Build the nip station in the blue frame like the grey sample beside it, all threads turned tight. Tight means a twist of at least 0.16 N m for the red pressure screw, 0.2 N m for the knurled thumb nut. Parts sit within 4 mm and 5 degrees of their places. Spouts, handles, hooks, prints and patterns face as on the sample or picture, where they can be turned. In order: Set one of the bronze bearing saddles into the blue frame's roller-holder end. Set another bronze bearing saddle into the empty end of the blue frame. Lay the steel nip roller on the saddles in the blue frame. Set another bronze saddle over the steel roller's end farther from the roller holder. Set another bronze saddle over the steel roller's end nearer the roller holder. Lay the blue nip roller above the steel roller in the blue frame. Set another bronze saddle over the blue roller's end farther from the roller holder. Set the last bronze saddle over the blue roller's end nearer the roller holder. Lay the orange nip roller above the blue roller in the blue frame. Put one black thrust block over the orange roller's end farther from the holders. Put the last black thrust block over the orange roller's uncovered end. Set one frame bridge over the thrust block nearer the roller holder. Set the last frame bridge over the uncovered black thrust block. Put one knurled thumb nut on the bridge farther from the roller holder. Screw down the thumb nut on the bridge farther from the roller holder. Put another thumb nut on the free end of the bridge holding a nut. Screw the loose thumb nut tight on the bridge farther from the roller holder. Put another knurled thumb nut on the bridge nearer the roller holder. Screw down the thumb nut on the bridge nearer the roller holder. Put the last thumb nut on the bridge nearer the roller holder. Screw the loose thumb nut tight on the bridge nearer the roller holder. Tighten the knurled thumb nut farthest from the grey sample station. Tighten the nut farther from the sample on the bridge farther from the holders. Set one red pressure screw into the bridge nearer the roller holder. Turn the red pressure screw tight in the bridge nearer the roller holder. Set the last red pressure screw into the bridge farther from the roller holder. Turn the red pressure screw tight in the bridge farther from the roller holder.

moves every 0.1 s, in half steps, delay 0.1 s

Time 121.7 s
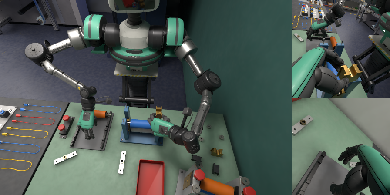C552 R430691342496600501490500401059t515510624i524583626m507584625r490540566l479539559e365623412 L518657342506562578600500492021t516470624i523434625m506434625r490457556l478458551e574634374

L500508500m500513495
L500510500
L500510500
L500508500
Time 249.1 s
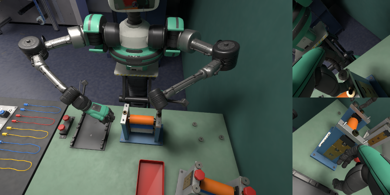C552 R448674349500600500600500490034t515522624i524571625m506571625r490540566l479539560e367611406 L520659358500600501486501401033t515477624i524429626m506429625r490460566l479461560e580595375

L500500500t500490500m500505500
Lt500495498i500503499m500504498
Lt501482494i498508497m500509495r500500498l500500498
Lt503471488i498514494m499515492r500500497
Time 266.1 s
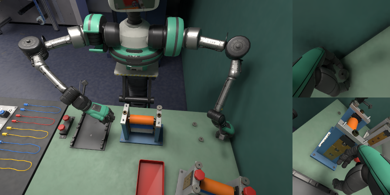C552 R448674349500600500600500490034t515522624i524571625m506571625r490540566l479539560e367611406 L613713342500600500400500509020t515477624i515428625m506457574r490460566l479461559e605602400

Lt500496499i500504499l500500499
Lt501491498i501509498m500500497r500500497l500500497
Lt501489497i502511497l501500497
Lm500500497r500500497
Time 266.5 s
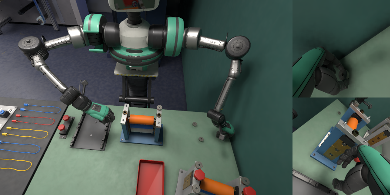C552 R448674349500600500600500490034t515522624i524571625m506571625r490540566l479539560e367611406 L613713342500600500400500509011t515472624i515435625m506456573r490460565l478461558e605602400

Lm500500497r500500497l501499498
Lt501489497m500500497l501499498
Lm500500497r500500497l500500498
Lm500500497r500500497l500500498
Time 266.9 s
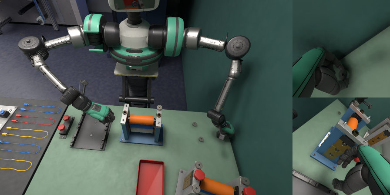C552 R448674349500600500600500490034t515522624i524571625m506571625r490540566l479539560e367611406 L613713342500600500400500509010t515471624i516436625m506456569r490460561l479460555e605602400

L500498500
L499488502502502501500t501490498m500500497r500499497l500499498
L494476500
L484466500500502500500
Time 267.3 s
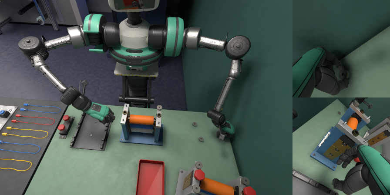C552 R448674349500600500600500490034t515522624i524571625m506571625r490540566l479539560e367611406 L613712342500600500400500509010t515471624i516435625m506456566r490460558l479460553e605602400

L474462499500504500500m500499498r499499499l500499499
L467458498500506500500
L463456497500506500500
L452446498501506498500r500498499
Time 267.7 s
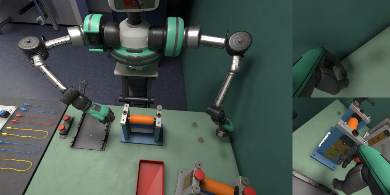C552 R449674349500600500600500490034t515522624i524571625m506571625r490540566l479539560e367611406 L608704341500600500401500512010t515471624i516435625m506455563r490459557l478459552e607600404

L440432496501508498500
L430422495500512500500
L426418497502512501500
L425418496502512501500
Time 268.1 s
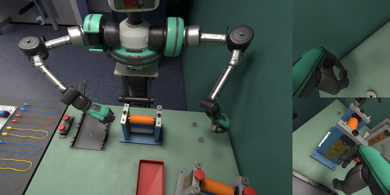C552 R449674349500600500600500490034t515522624i524571625m506571625r490540566l479539560e367611406 L596690341501600500402501519010t515471624i516435625m506455563r490457556l478458551e607595407

L423420494502512501500
L417424495503512500500
L415428495501514498500
L410432494500514500500
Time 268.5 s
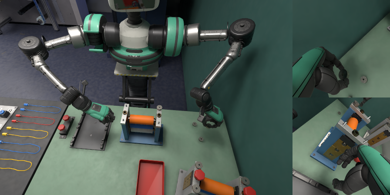C552 R449674349500600500600500490034t515522624i524571625m506571625r490540566l479539560e367611406 L579672340501600501404500527010t515471624i516435625m506455563r490457556l478458551e604587405

L406438493502514501500
L402446494502516501500
L397456493502516501500
L395466494502516501500
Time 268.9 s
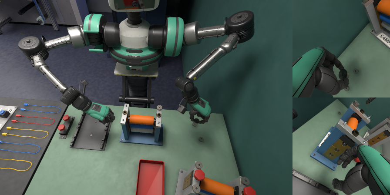C552 R448674349500600500600500490034t515522624i524571625m506571625r490540566l479539560e367611406 L561660339502600501407501536010t515471624i516435625m506455563r490457556l478458551e595577398

L392476494502518501500e441488449
L392484494500518500500e444502446
L397492493500516500500e446512446
L413496494502514501500e451512455
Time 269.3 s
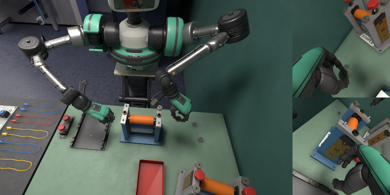C552 R448674349500600500600500490034t515522624i524571625m506571625r490540566l479539560e367611406 L535653338503600502413501549010t515471624i516435625m506455563r490457556l478458551e581573388

L432502497502510501500e466522463
L454506498499508502500e482536469
L473510498e497540476
L489506498e500526487
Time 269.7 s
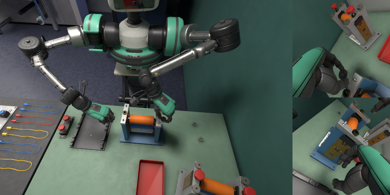C552 R448674349500600500600500490034t515522624i524571625m506571625r490540566l479539560e367611406 L520654337503600502418501557010t515471624i516435625m506455563r490457556l478458551e573578379

hold
hold
hold
L499500502
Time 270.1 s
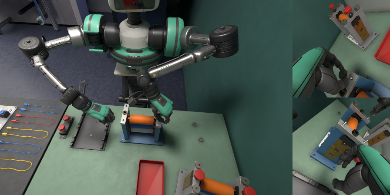C552 R449674349500600500600500490034t515522624i524571625m506571625r490540566l479539560e367611406 L518655337502600502418501557010t515471624i516435625m506455563r490457556l478458551e573581377

L497502500
L496504502499500502500
L493504502497500503500
L493504502497500503500
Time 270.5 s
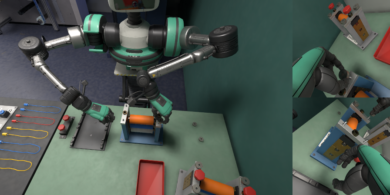C552 R448674349500600500600500490034t515522624i524571625m506571625r490540566l479539560e367611406 L517655337502600501418501557010t515471624i516435625m506455563r490457556l478458551e573581377

L496504502
L499502502499500502500t502489497
L500502500
L500504500
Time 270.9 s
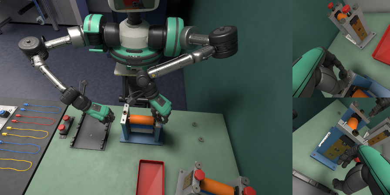C552 R448674349500600500600500490034t515522624i524571625m506571625r490540566l479539560e367611406 L516656337500600500418500557010t516471624i516435625m506455563r490457556l478458551e573581377

L500506500
L500504500
L500504500e501510496
L500506500
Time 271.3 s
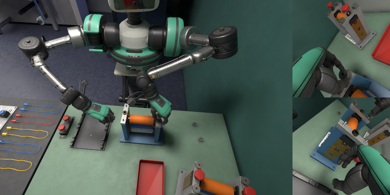C552 R448674349500600500600500490034t515522624i524571625m506571625r490540566l479539560e367611406 L516657337500600500418500557010t516470624i516435625m506455563r490457556l478458551e573582376

L500506500
L502504501
L502504501
L500498500
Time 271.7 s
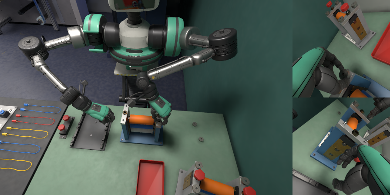C552 R448674349500600500600500490034t515522624i524571625m506571625r490540566l479539560e367611406 L516659337500600500418500557010t517471624i516435625m506455563r490457556l478458551e573583376

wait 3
L502498501
hold
Lt499490497i500509497
L500498500500518500500t499492498i500507498
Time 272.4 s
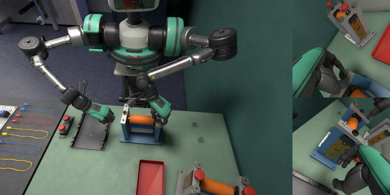C552 R448674349500600500600500490034t515522624i524571625m506571625r490540566l479539560e367611406 L516658337500600500418500557010t517471624i516435625m506455563r490457556l478458551e573583376

L500498500500542500500t499493498i500506498
L502498501500568500500
L500498500500588500500
L500498500499600502500t499492498e577500561
